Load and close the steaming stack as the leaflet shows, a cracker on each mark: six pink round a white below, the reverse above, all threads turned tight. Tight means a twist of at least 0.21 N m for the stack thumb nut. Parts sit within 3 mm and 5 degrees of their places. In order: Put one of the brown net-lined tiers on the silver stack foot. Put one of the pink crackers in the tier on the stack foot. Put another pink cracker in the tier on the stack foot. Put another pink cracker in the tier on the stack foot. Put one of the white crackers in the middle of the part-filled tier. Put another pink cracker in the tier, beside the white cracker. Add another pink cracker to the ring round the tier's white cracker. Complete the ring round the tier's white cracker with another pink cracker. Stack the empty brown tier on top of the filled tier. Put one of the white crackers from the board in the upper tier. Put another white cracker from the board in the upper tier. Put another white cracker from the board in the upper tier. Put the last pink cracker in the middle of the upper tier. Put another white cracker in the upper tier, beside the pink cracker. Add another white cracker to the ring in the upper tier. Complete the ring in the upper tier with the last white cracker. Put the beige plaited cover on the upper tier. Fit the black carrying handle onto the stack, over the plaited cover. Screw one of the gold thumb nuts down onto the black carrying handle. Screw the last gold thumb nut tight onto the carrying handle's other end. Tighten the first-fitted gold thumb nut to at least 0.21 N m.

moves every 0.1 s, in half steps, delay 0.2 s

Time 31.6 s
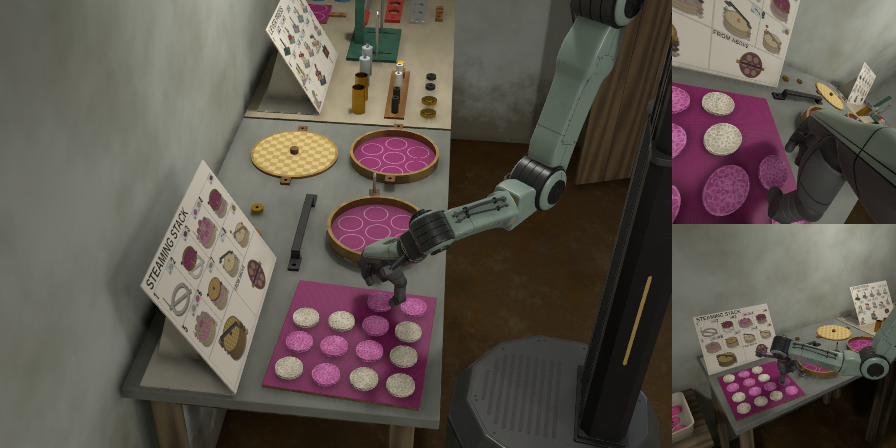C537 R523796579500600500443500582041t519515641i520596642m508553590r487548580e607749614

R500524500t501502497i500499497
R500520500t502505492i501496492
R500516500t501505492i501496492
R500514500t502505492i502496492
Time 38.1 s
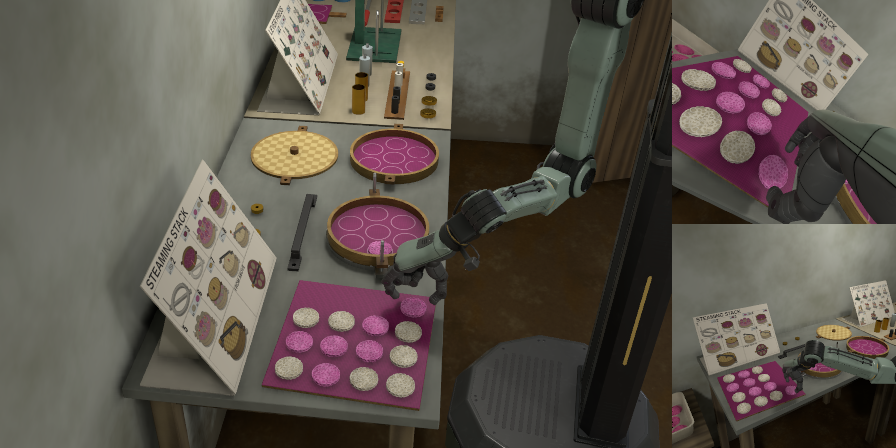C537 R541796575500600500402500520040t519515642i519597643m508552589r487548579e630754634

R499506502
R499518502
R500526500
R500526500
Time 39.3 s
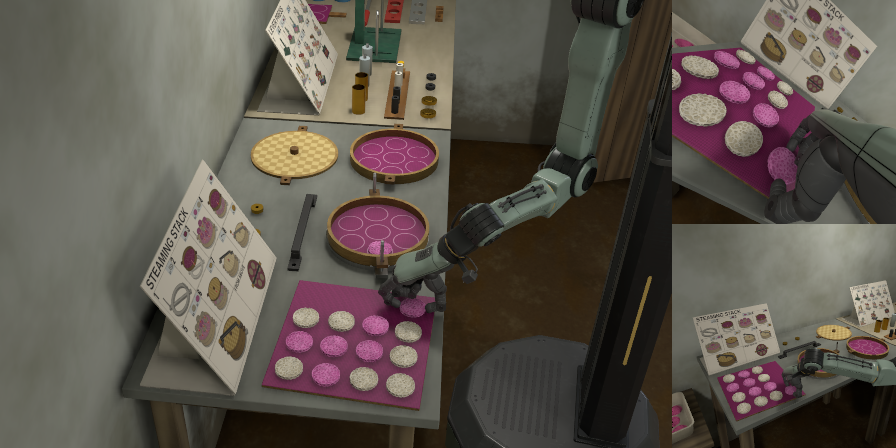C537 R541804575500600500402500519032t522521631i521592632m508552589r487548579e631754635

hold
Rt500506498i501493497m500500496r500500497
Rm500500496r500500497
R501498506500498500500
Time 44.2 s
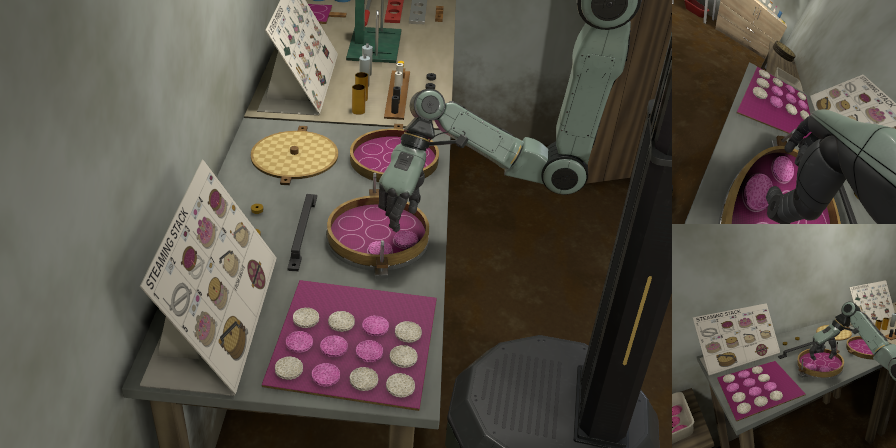C537 R538780624500600500447500415041t520515641i520597643m508552588r487549578e628754638

R469488395499528502500
R471502394499528502500
R472518395499528502500
R471532396499526502500
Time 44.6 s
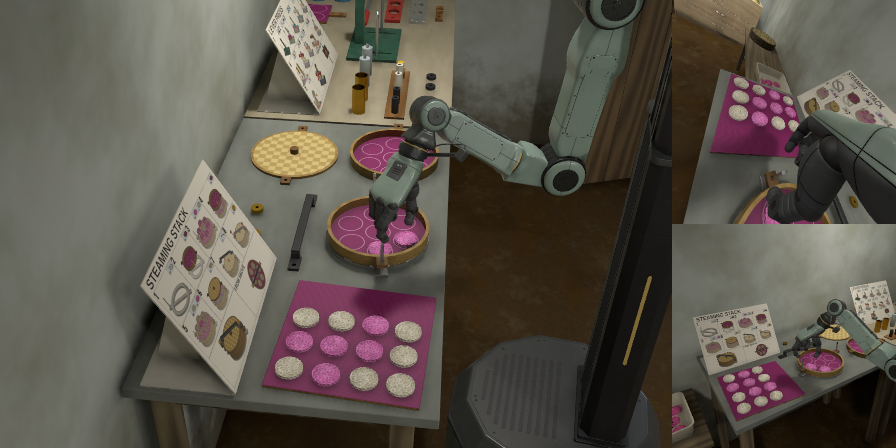C537 R531773602501600501431501428041t520515641i520597643m508552589r487549579e624754637

R472544402497524503500
R473554406497524503500
R477562411497524503500
R478564420499522502500
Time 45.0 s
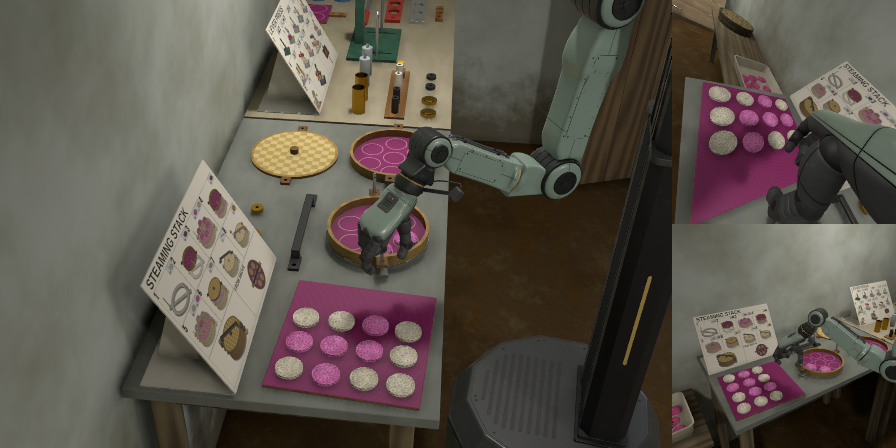C537 R524781577501600501417501445041t520515641i520597643m508552589r487549579e619753630

R483558442499516502500
R491548464499508502500
R497528485497504503500
hold
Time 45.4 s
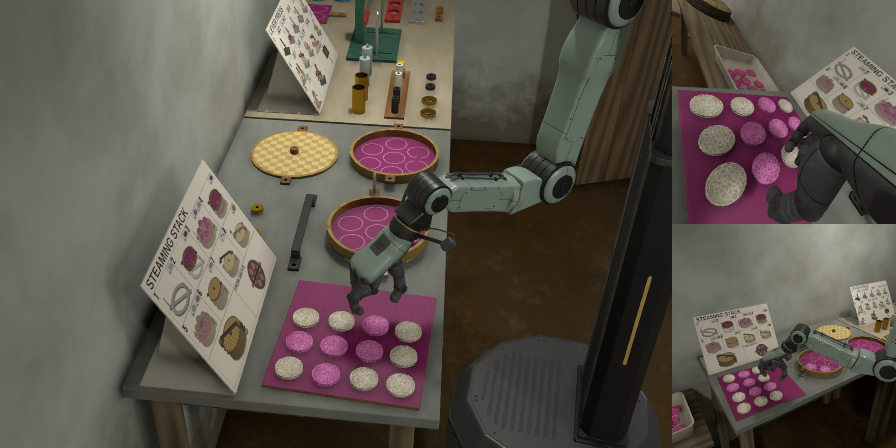C537 R520792563501600501410501456041t520515641i520597643m508552589r487549579e615752626

hold
R500500500500500500500
hold
R498502499
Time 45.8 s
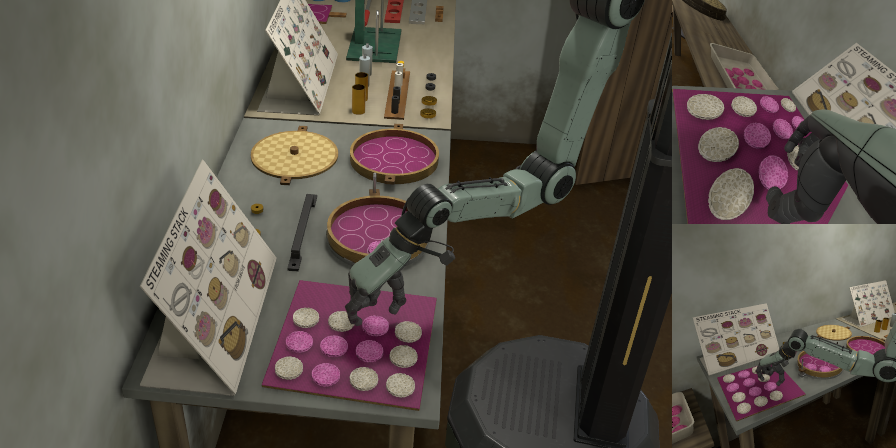C537 R520795561500600500409500458041t520515641i520597643m508552589r487549579e615752626

R499512502
R499524502
R499528502
R500526500t501502497i500499497
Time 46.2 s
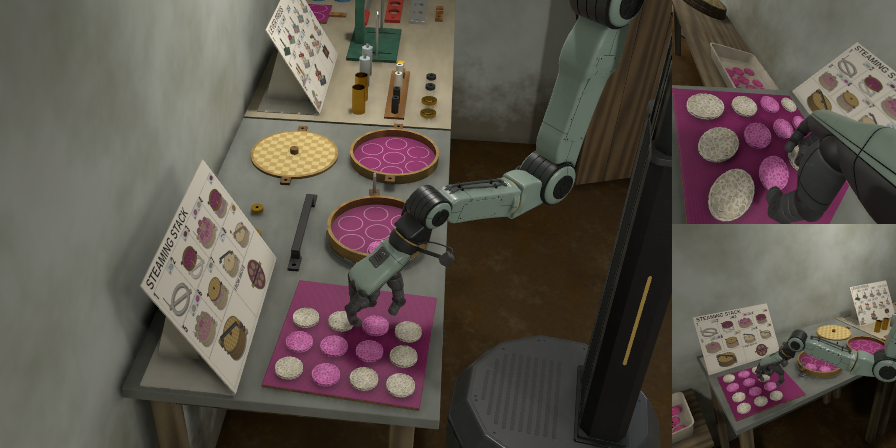C537 R520796560500600500409500458041t520515641i520597643m508552589r487549579e615752625

R500520500t502505492i501496492
R502516501t501505492i501496492
R502516501t501505492i501496492
R500512500t501505495i501495495
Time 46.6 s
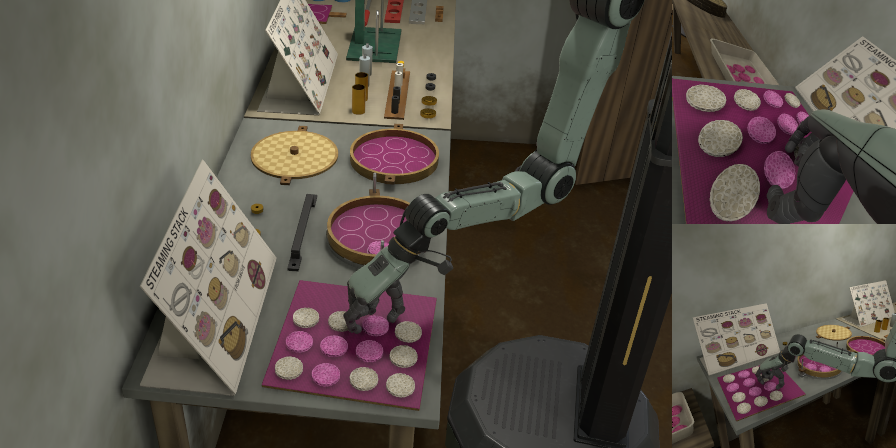C537 R520802561500600500409500458035t521519636i521593637m508552589r487549579e616752626

R500508500t500500501i500499501
Rt499501503i500497502m500500499r500500499
Rt499503502i500495501m500500496r500500496
Rt500506500i501494499
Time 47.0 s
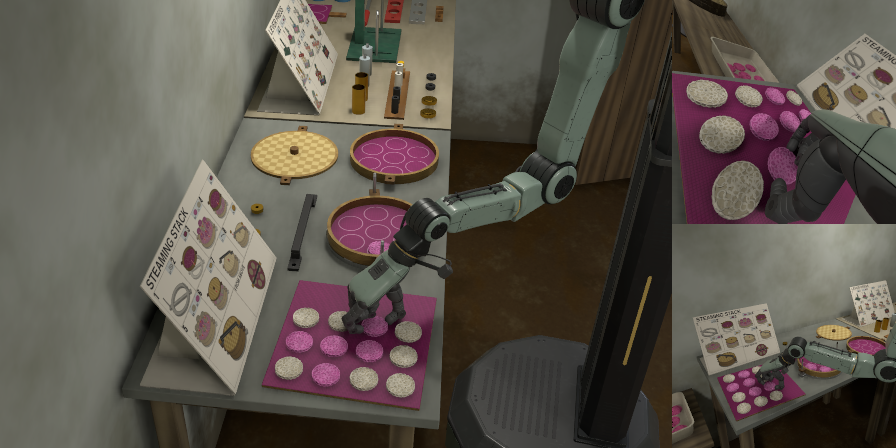C537 R519804560500600500409499458032t521521631i521592633m508552589r487549579e616752626

Rm500500496r500500496
Rt500506498i501493498m500500496r500500497
R500504503m500500496r500500497
R499486507500504500500m500500496r500501497
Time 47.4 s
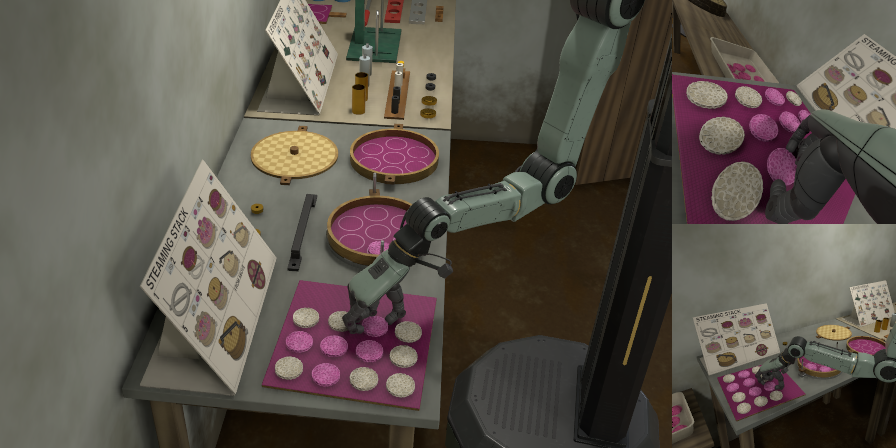C537 R519803560500600500409500458031t521522632i521591633m508552584r487549575e616752626

R499462517500510500500
R494442539500522500500i501494499m500500496r500501497
R491436562500536500500
R488438575501544498500t501506499m500501497r500501497
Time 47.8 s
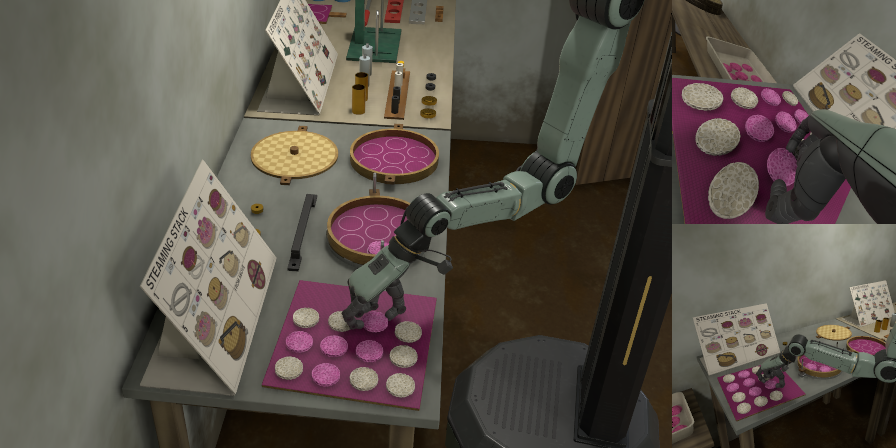C537 R519798563500600500407500463031t521522632i521590633m508552580r487550571e617753627

R487442580501548498500
R485448578501548498500
R486458577503546500500
R486466577503546500500
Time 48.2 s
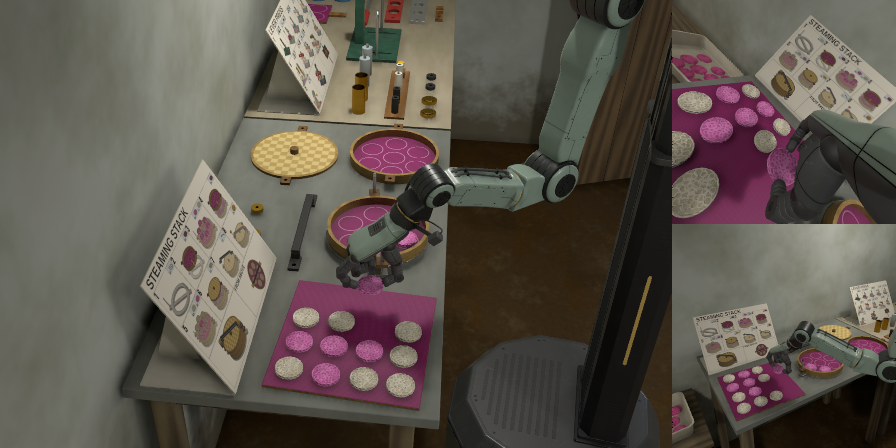C537 R517786578500600499400500492031t521522632i522590633m508553576r487551568e617753628

R488474578503548500500
R485482581503548500500
R485492581501548498500
R487500580501548498500
